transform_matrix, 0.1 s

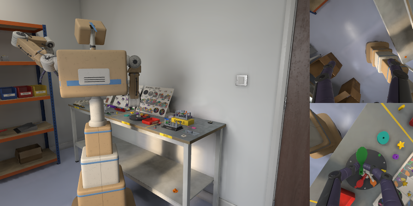R 340 -295 110, 22 -1 -97, 88 -43 20, 5, tips 0 -11 145, 0 11 146. L 335 352 379, 0 0 -100, 0 -100 0, 126, tips 0 75 146, 0 -74 147. Base. Camera -1455 -24 501, 95 -26 -19, -27 -96 -1
right matrix: 0.417 0.881 0.223 0.340 0.905 -0.426 -0.006 -0.295 0.090 0.204 -0.975 0.110; gripper: 0.005; thumb: 0.000 -0.011 0.145; index: 0.000 0.011 0.146
left matrix: 1.000 0.000 -0.002 0.335 0.000 -1.000 0.000 0.352 -0.002 0.000 -1.000 0.379; gripper: 0.126; thumb: 0.000 0.075 0.146; index: 0.000 -0.074 0.147
base: 0.000 0.000 0.000

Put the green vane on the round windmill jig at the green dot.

right matrix: 0.649 0.733 0.205 0.364 0.751 -0.660 -0.016 -0.327 0.124 0.164 -0.979 0.110; gripper: 0.000; thumb: 0.000 -0.001 0.141; index: 0.000 -0.003 0.140
